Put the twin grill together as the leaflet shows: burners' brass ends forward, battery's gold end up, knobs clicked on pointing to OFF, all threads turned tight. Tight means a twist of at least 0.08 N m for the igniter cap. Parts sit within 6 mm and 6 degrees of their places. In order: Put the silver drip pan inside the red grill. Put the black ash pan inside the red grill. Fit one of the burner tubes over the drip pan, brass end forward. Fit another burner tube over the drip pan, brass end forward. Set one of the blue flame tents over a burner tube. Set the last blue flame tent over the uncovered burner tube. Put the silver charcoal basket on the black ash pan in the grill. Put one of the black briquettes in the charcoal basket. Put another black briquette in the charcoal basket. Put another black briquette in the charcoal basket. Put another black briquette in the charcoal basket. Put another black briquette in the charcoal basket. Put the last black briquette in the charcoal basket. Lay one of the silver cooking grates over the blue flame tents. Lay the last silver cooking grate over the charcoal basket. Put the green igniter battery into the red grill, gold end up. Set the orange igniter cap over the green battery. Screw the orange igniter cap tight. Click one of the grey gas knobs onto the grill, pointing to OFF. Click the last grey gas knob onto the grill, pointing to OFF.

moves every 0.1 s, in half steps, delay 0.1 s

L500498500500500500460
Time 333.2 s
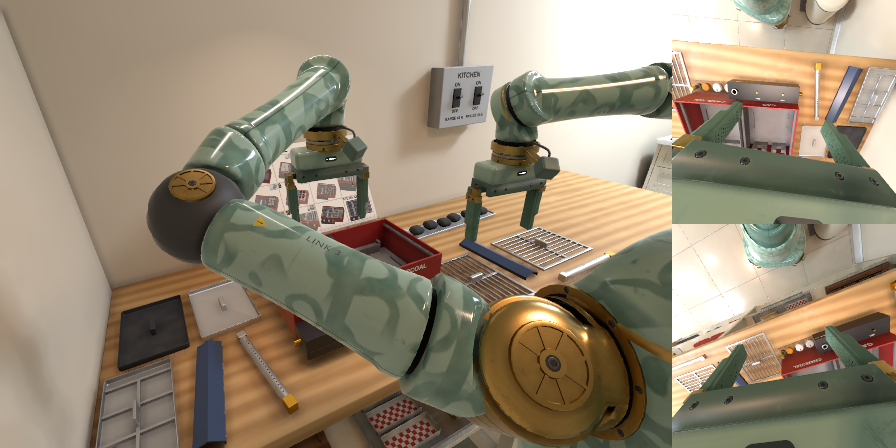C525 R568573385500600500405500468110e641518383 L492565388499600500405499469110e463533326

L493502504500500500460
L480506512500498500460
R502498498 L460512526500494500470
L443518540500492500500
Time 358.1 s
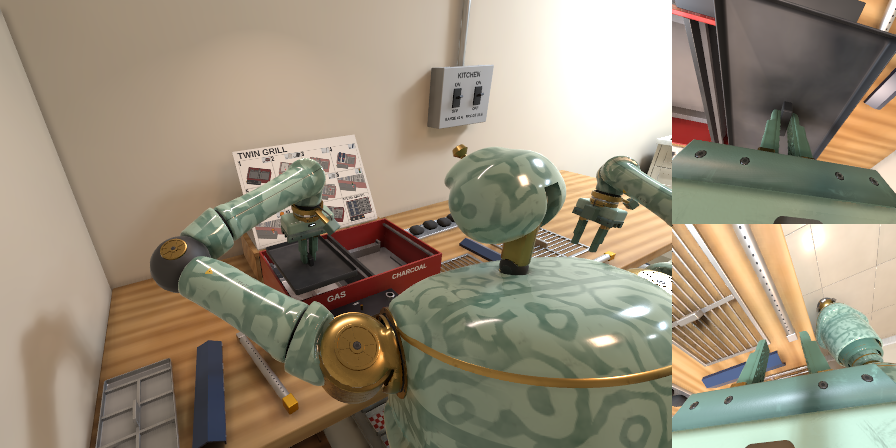C525 R678630467480598492538499407044e686592399 L477609428492598516411500454011e432573370

R559506521502482500500
R535504513502490498500
R515502505502494498500
R505498503
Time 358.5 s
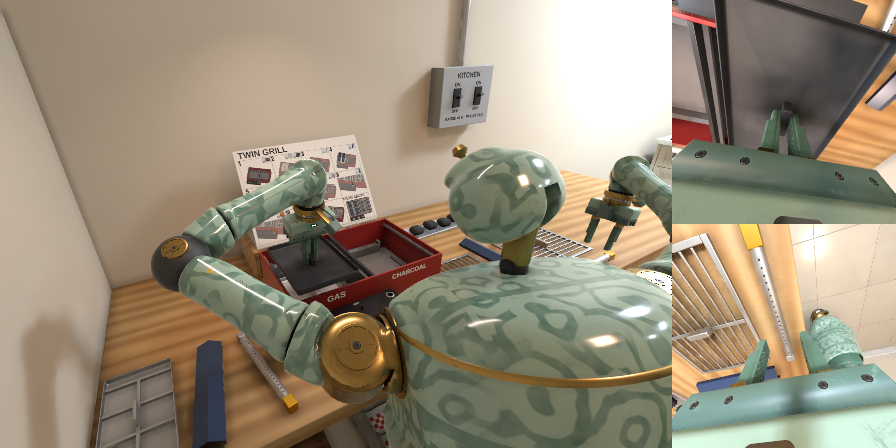C525 R685631469481598490545500411044e683592404 L477609428493598516411501455011e432573370

hold
R500498500
hold
hold
R485498497
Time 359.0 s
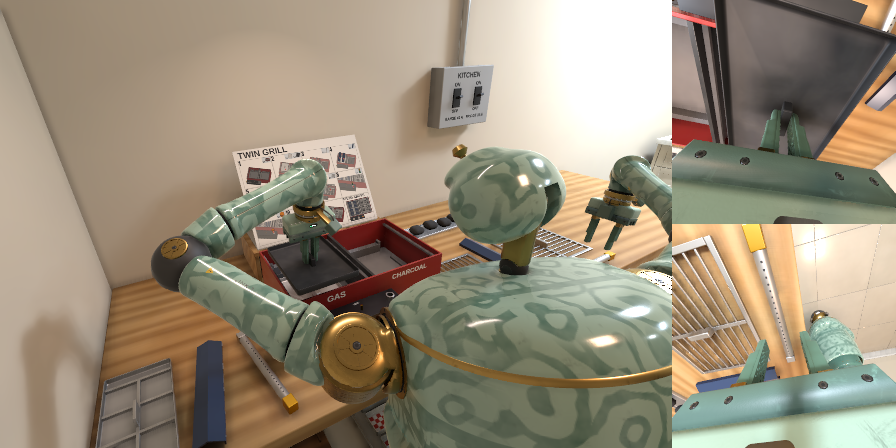C525 R685631469482598491545500411044e683592404 L477609428493598516411501454011e432573370

R472498493
R470496494
R476496495
R487498496
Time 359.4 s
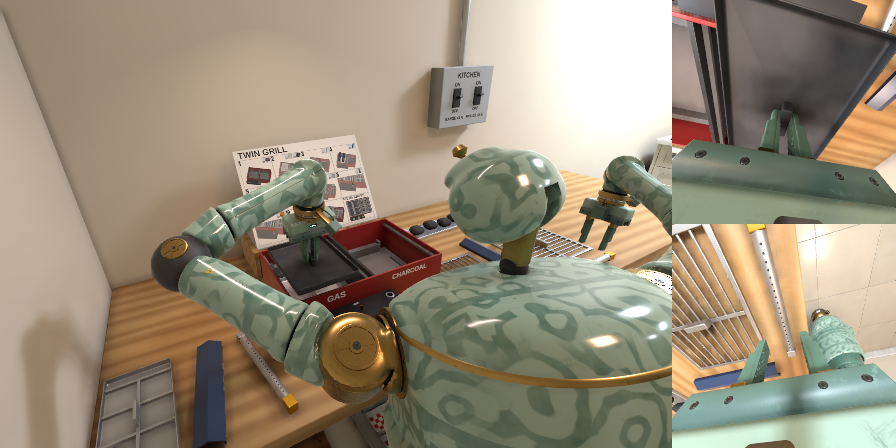C525 R679631468482598491545500411044e684592402 L477609428493598516411501454011e432573370

hold
hold
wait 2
R486500491
R474500485
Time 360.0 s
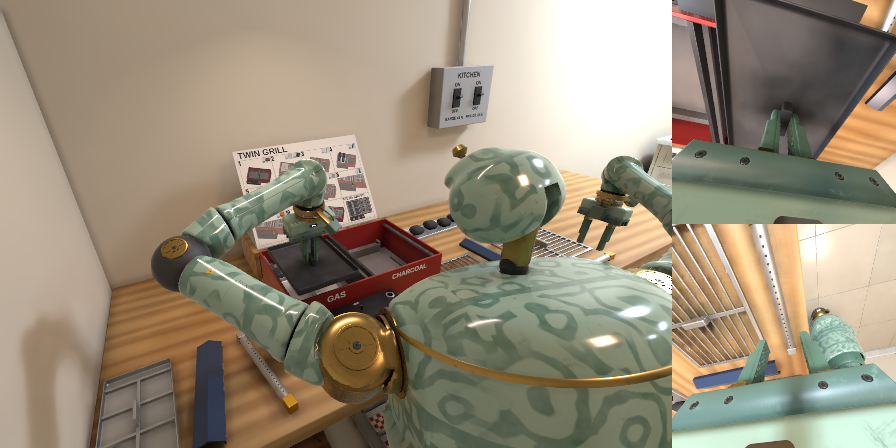C525 R679631468482598491545500411044e685592401 L477609428493598516411501454011e432573370

R474498485
R479498488
R488500492498500502500
hold
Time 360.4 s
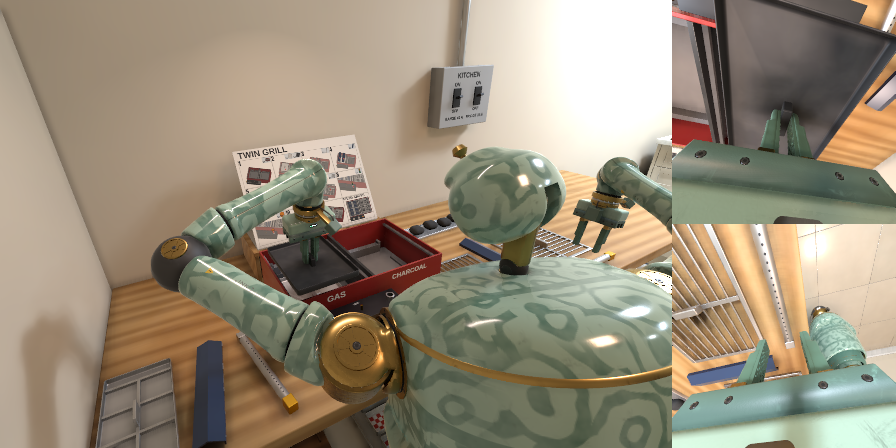C525 R673631465482598491545500411044e686592399 L477609428493598516411501454011e432573370

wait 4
R500498498
hold
R500498498
hold
hold
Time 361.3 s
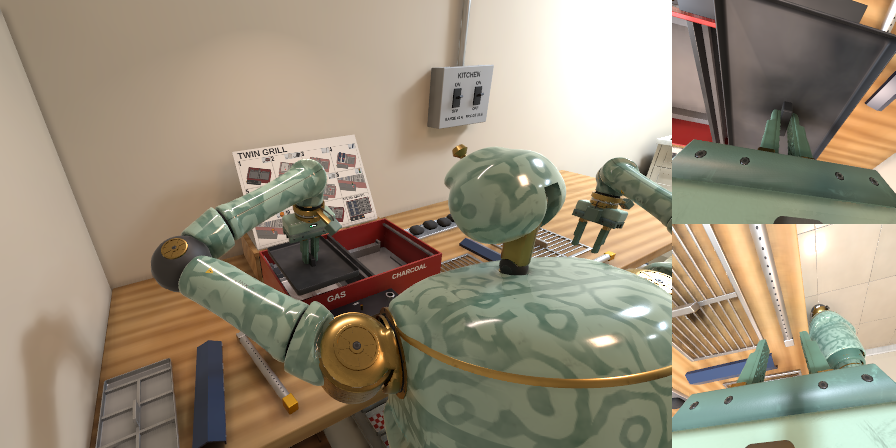C525 R673631465481598490545500411044e686592399 L477609428493598516411501454011e432573370

R511498504
R525498511
R538498519
R545500521
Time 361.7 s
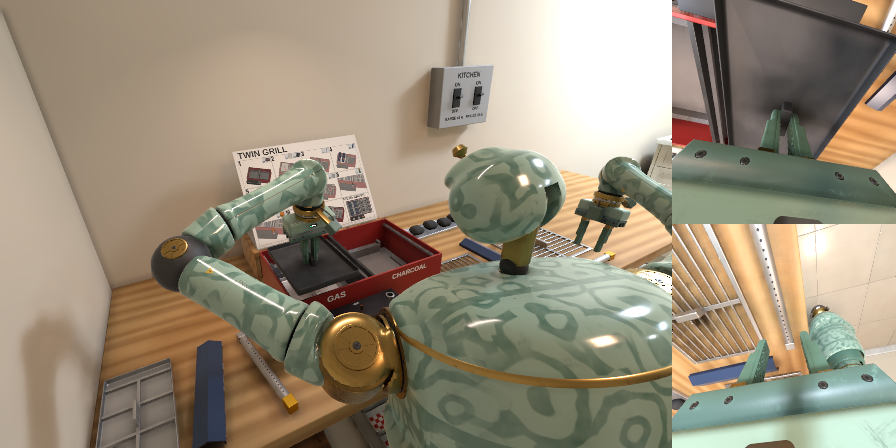C525 R679631468481598490545500411044e684592402 L477609428493598516411501454011e432573370

R536500517
R524498509502502498500
R513498504
R504498501
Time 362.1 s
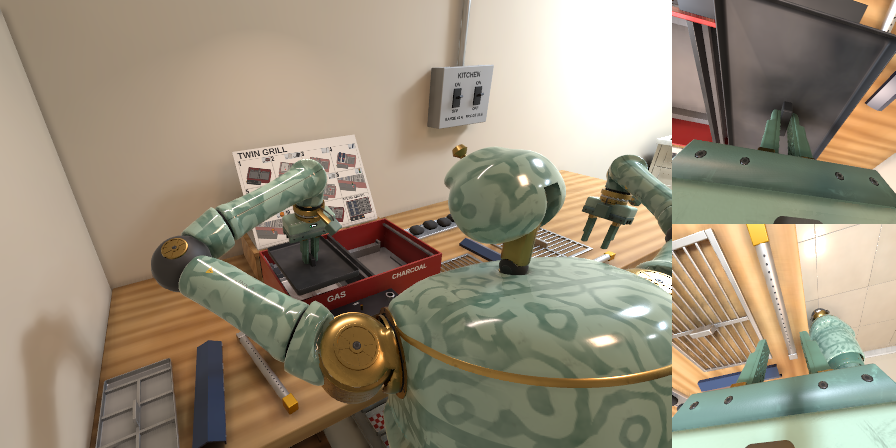C525 R684631470481598491544500410044e682592405 L477609428493598516411501454011e432573370

hold
hold
hold
R502514500
R504530501500498500500
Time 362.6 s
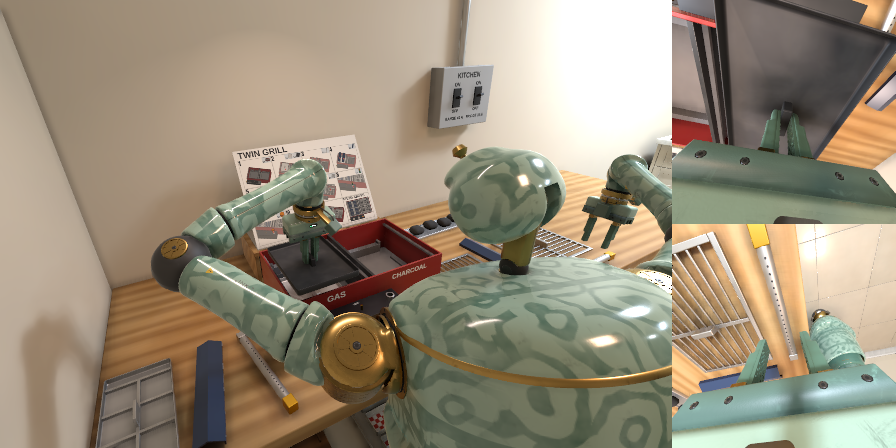C525 R684631471481598491544500410044e682592405 L477609428493598516411501454011e432573370

R507548503
R505560503e501516496
R502560500
R500552498502498500500
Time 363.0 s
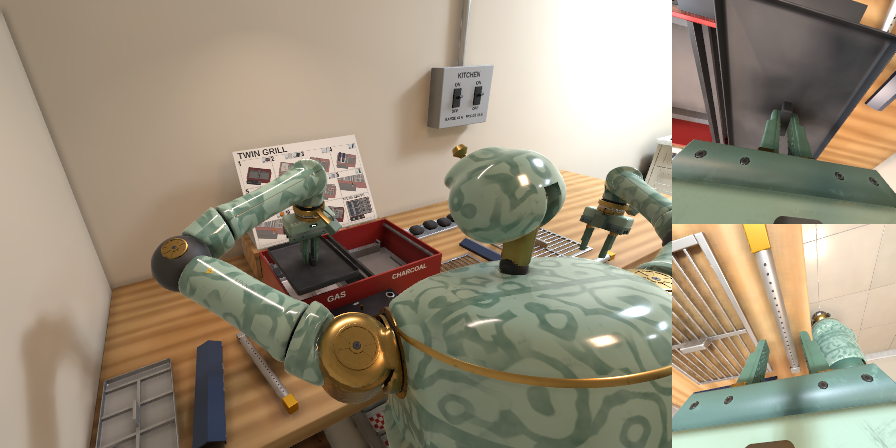C525 R685643471481598490545500411044e682596405 L477609428493598516411501454011e432573370

R498538498
R498524498
R500510498
R500504498500502500460
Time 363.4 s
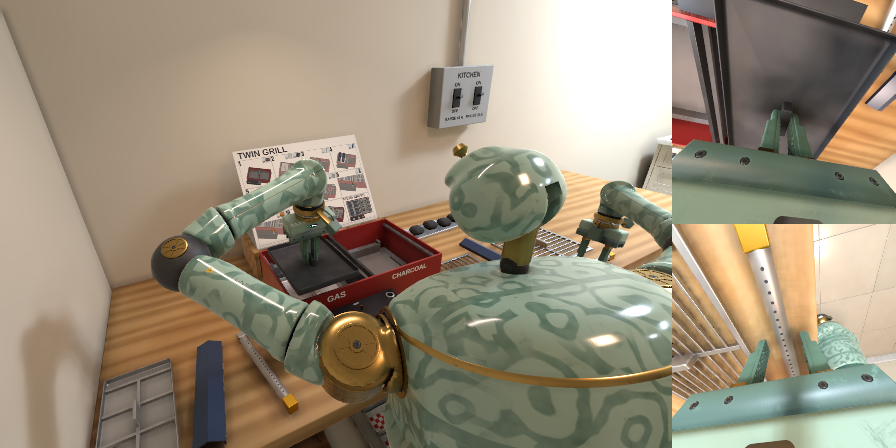C525 R684651471481598490546500411044e683598404 L477609428493598516411501454011e432573370

R500500498500502500460
R500498498500500500474
hold
hold
hold
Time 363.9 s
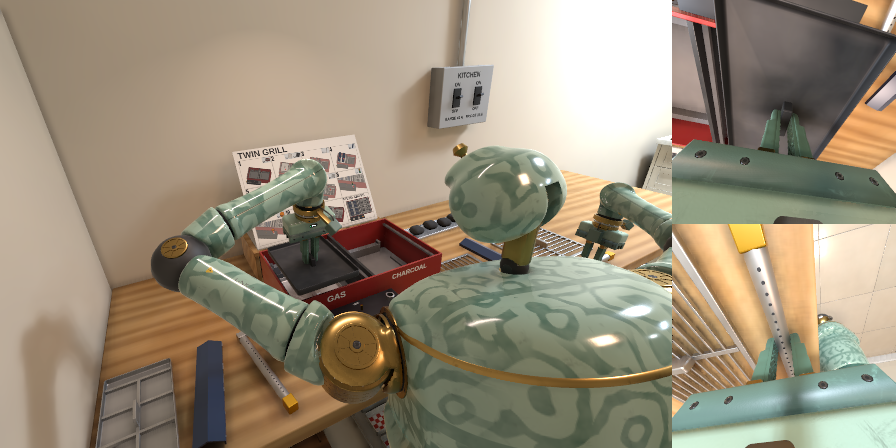C525 R684651471481598490545500411019e683598404 L477609428493598516411501454011e432573370

R500482498 L515498503500502500500
R498464498500502500500 L535500509
R487444495500510500500 L559500519500506500500
R467432490500522500500 L580502525500508500500
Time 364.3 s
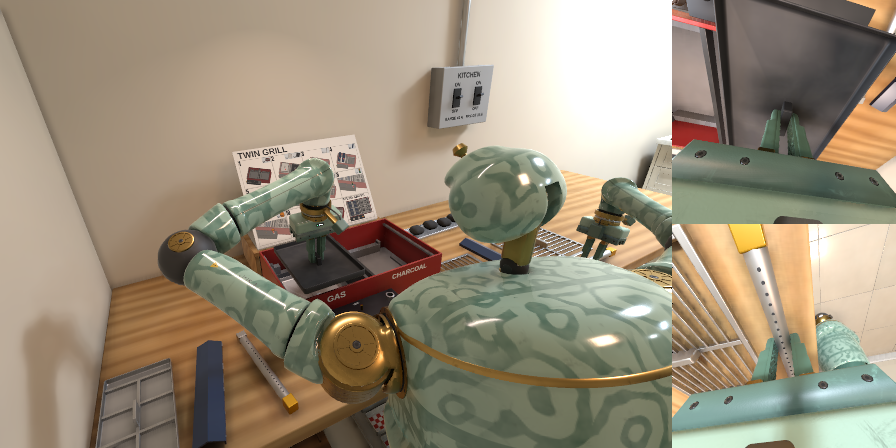C525 R683644471481598491542500409019e684596403 L484609430493599516410500457011e436571375

R442438485500542500500 L598502529500510500500
R418454480498558502500 L609504535500512500500e571488579
R407462476498564502500 L613504536502512500500
R405462476498564502500 L613504536502510498500
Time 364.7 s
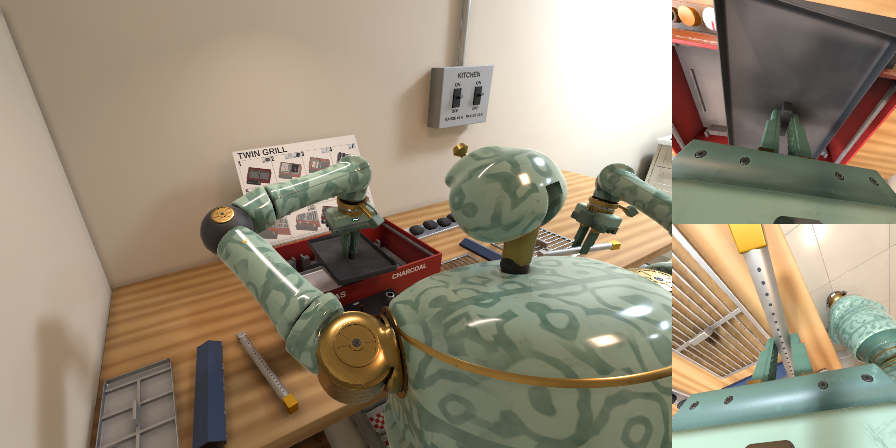C525 R667633467480598500504501400019e688593396 L507611438493599515407499464011e451567392

R405460474498564502500 L613504536502512498500
R407462476498564502500 L613504536502512498500
R409462475498566502500 L613504536502512498500e597510554
R409462475498566502500 L613504536502512500500
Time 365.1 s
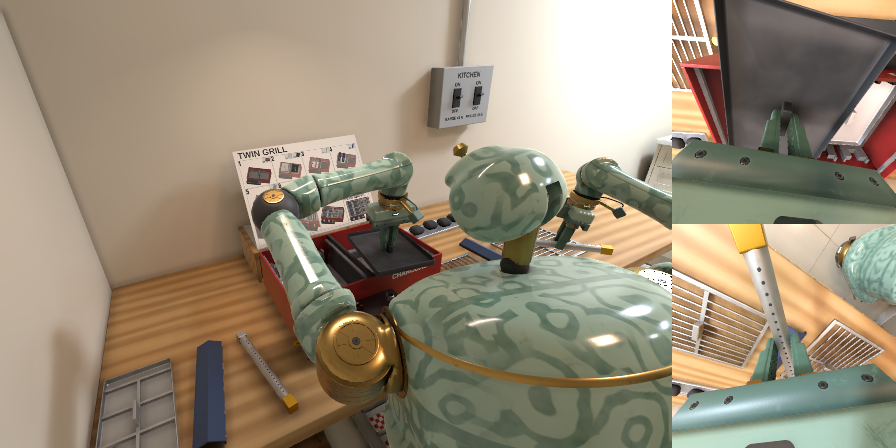C525 R647624461482598510455501411019e689591394 L532612447495599516404499472011e472567405

R407462476498564502500e488476521 L613504536502512500500
R407462476500564502500 L611502535502510498500
R407460474500564502500 L598502529504510497500
R411462473498564502500 L579502525504508497500
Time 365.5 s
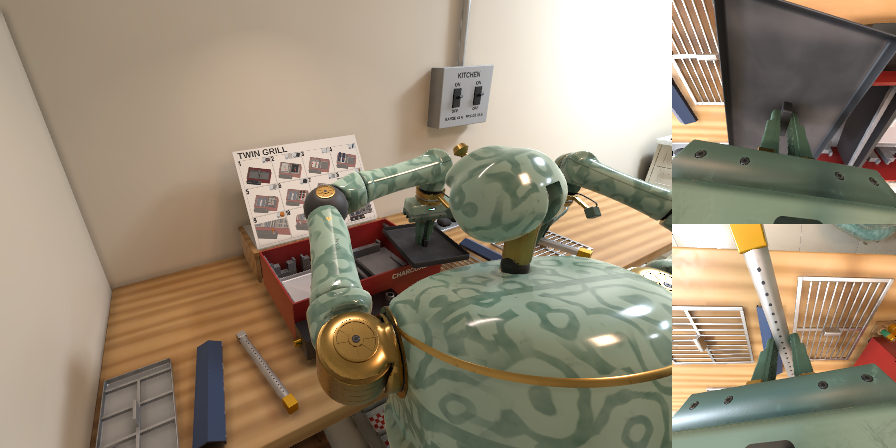C525 R627616456489598518418501443019e685585400 L556613455496599516402499480011e496569412

R418466476498558500500 L553500518502506498500
R429470480500550500500 L533498510
R450476486500536502500 L515498505
R469484490500522502500
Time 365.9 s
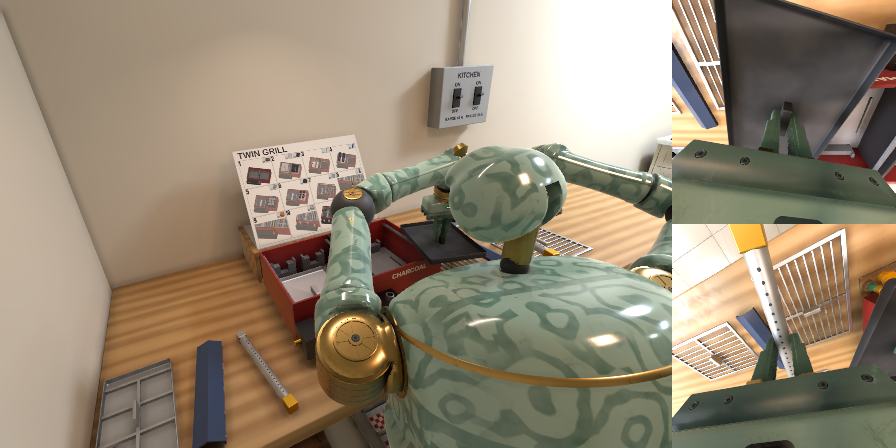C525 R612610452496598521402500478019e677576408 L564613458497599517402500483011e505570412

R487494495500510500500
R495498497
hold
hold
B500499505
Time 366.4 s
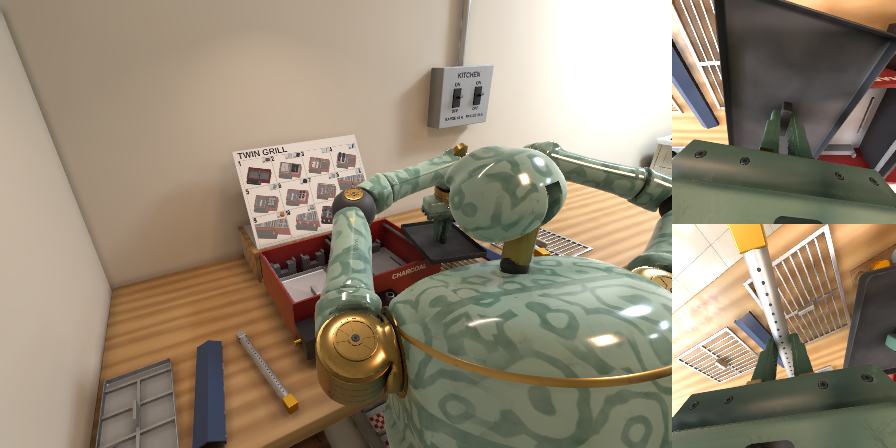C525 R611610452497598521402500483019e676574409 L564613458497599517402500483011e505570412

B500497518
B499494535
B499491549
B499489558
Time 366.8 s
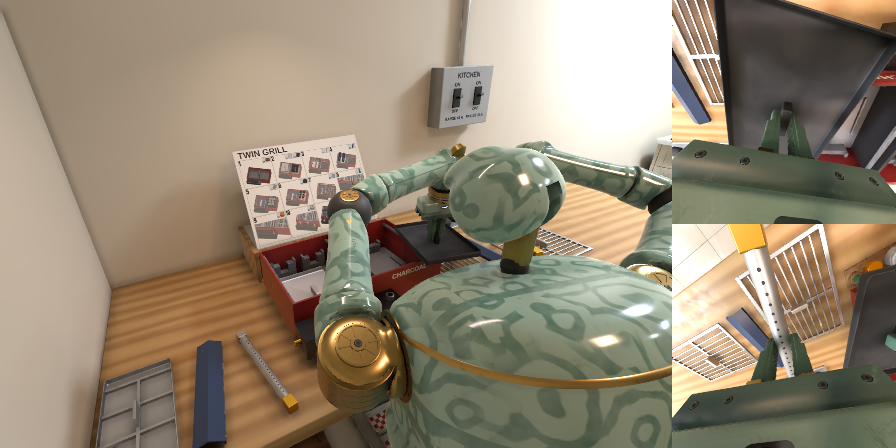C525 R602610455495598520403500475019e669574420 L555613458496599517403500475011e498570406

B499488560
B499489556
B499492546
B499495530
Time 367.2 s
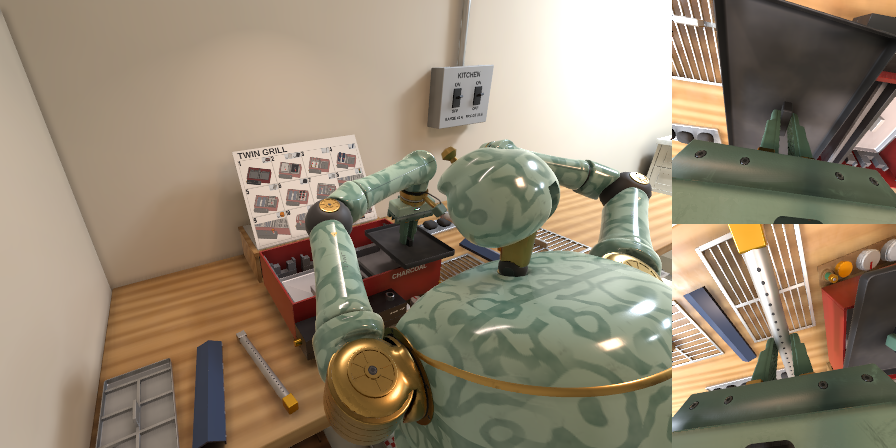C525 R583610460492598519409500459019e655574436 L536613455493599516409500459011e490570394

hold
hold
hold
hold
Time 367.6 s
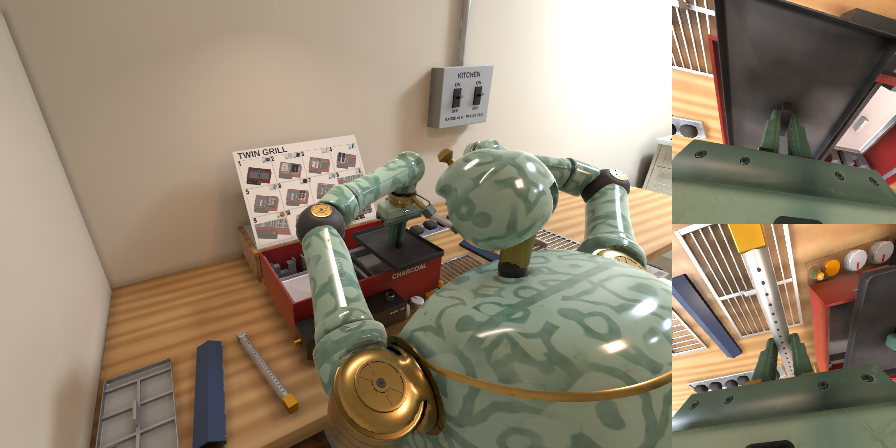C525 R579610460491598519410500455019e653574438 L532613454493599515410500455011e489570393

hold
hold
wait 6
L499498496
hold
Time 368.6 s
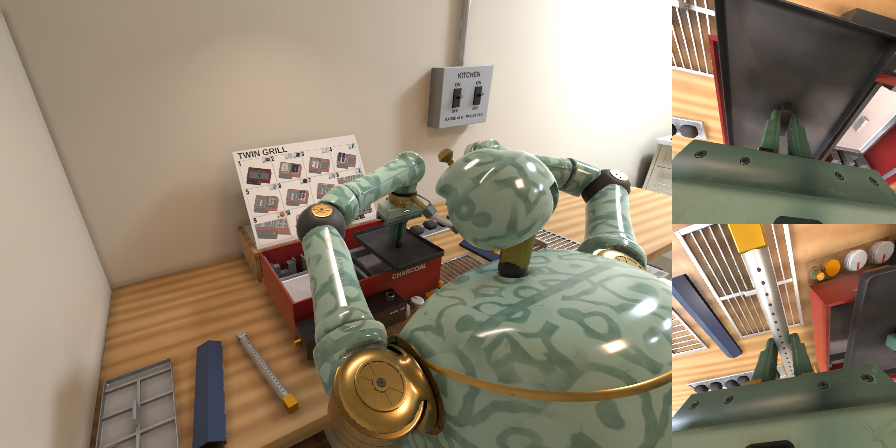C525 R579610460491598519410500456019e653574438 L532613454493599515410500456011e488570393

hold
hold
L493498514
L484500530
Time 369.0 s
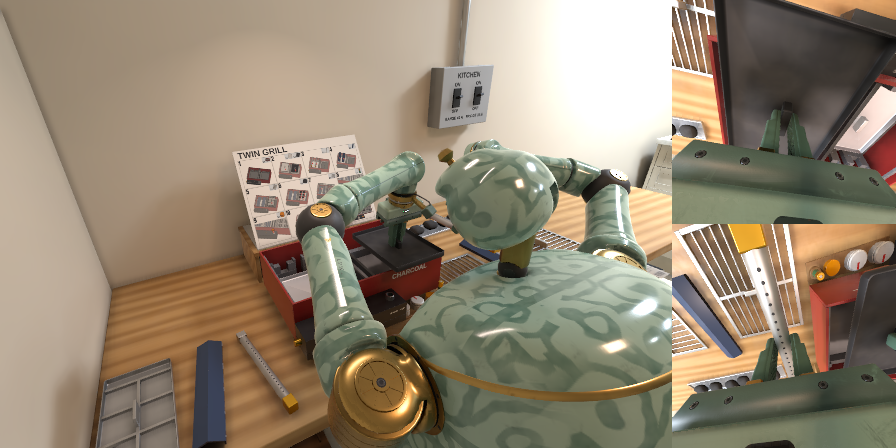C525 R579610460491598519410500456019e653574438 L532613455493599515410500456011e489571393

L475504546502498502500
L468504555504498501500
L474502544504500501500
L483504528
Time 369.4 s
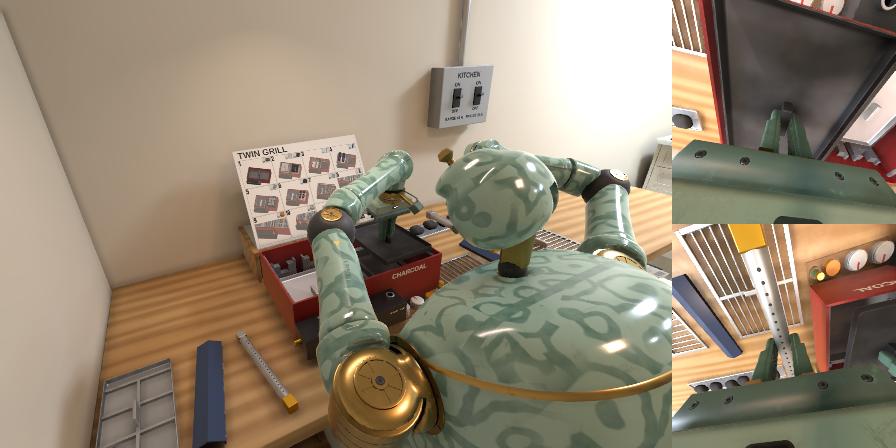C525 R579610460491598519410500456019e653574438 L525615466492598517411500455011e494574395

L491516514
L498530502
L500550498
L500568498
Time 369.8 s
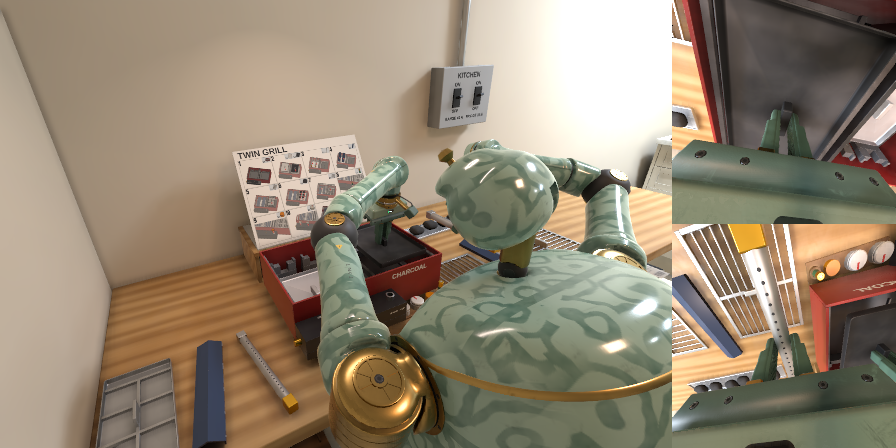C525 R579610460491598519410500456019e653574438 L524622467491598517411500455011e493579396

L502576498
L502574498
L502560498
L500544498
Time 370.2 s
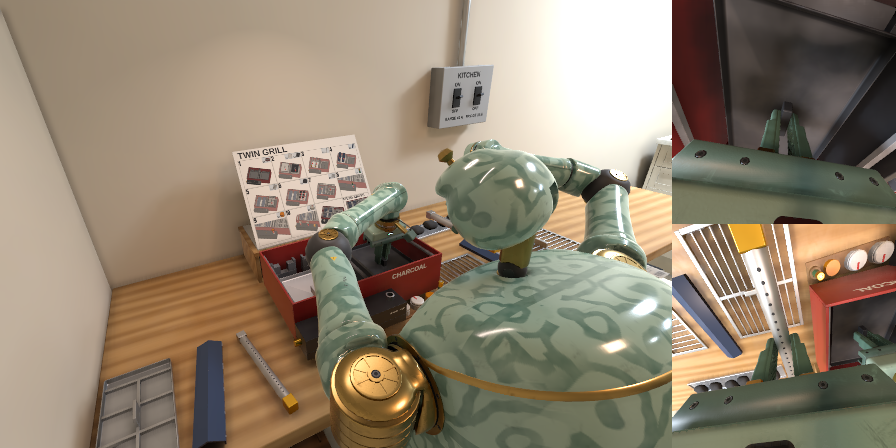C525 R579610460491598519410500456019e653574438 L525639467492598517411500455011e491588397

L500530498
L502520498
L502510498500498500500
hold
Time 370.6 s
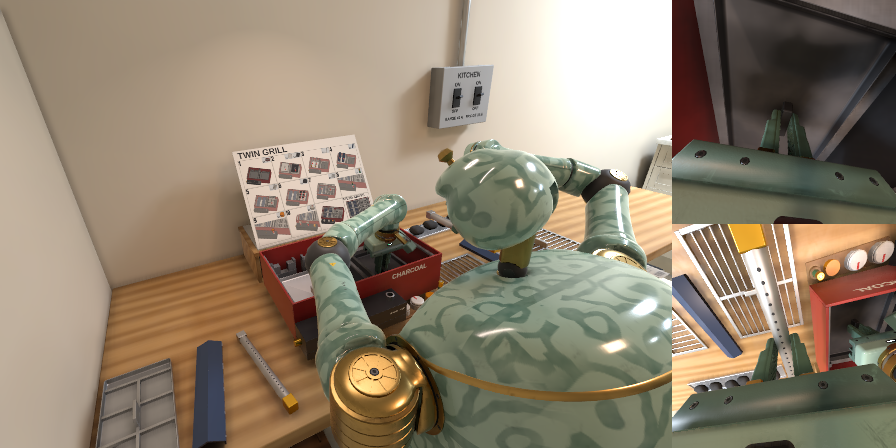C525 R579610460491598519410500456019e653574438 L525644467491598517411500455011e491591397

hold
hold
L500500498500500500517
hold
hold
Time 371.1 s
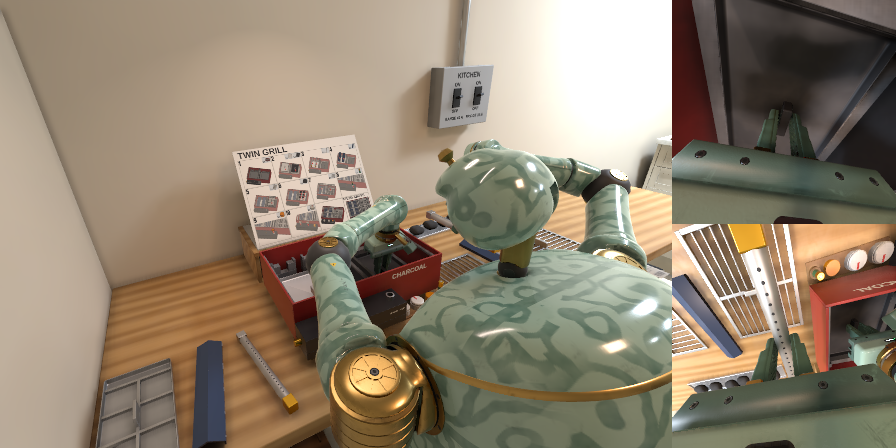C525 R579610460491598519410500456019e653574438 L525644467491598517411499455028e491591397

hold
L500488500
L500470500
L500448498
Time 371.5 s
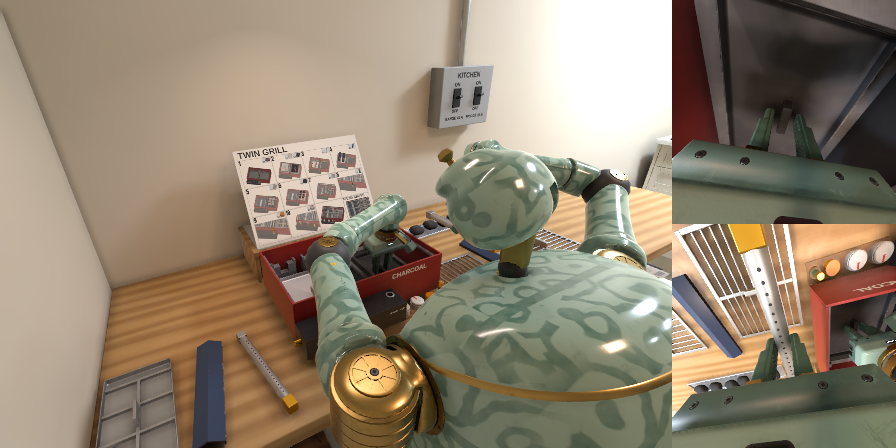C525 R579610460491598519410500456019e653574438 L524641467491598517411500454028e491589397

L500424498
L500410498
L502404498
L499400496
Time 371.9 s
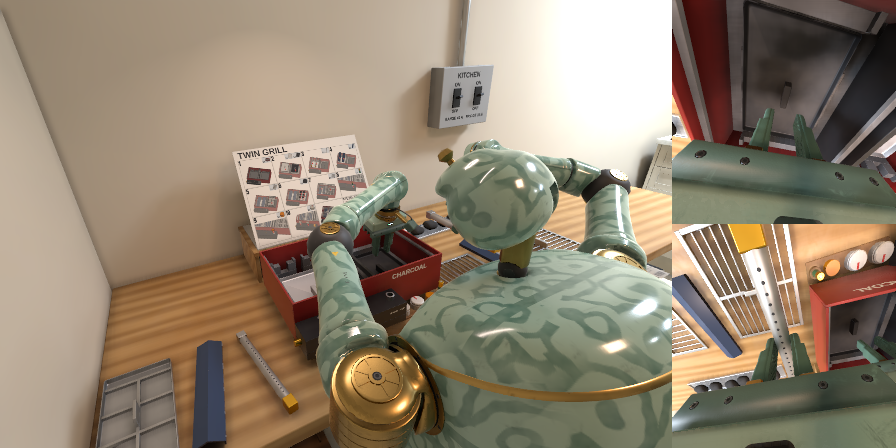C525 R579610460491598519410500456019e653574438 L524623467491598517411500454028e493579396

L495394495
L478398480
L452412457498498498500
L428436437495496497516
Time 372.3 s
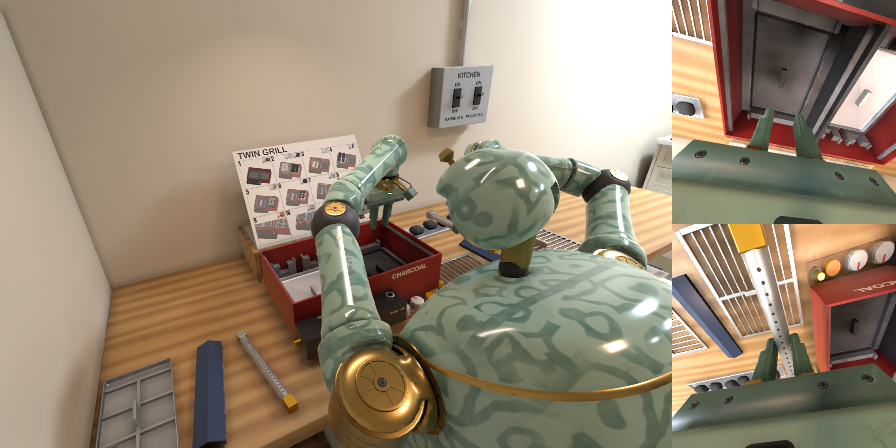C525 R579610460491598519410500456019e653574438 L519601462492598517411500454028e491568392

L413468424493494497500
L407490415491494498500
L405498413491494498500
L404502411491492498500
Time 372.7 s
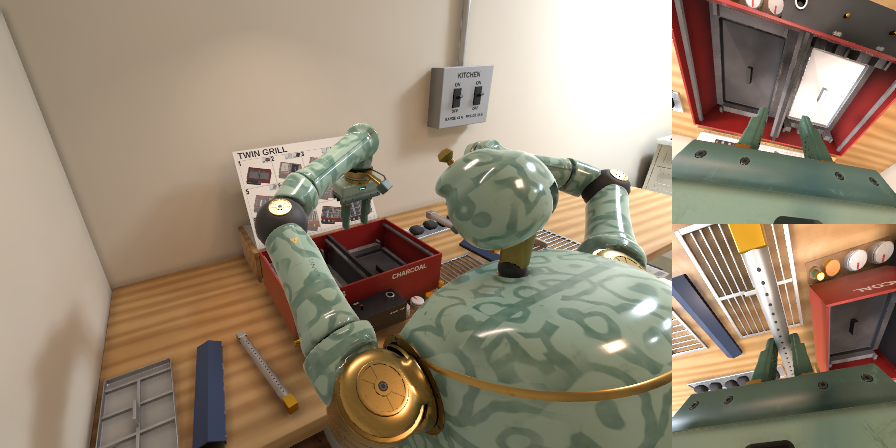C525 R579610460491598519410500456019e653574438 L500596445493599513413500450044e466563380

L404502411491492496500
L404500411493494495500
L405502413491494498500
L405502413491494498500
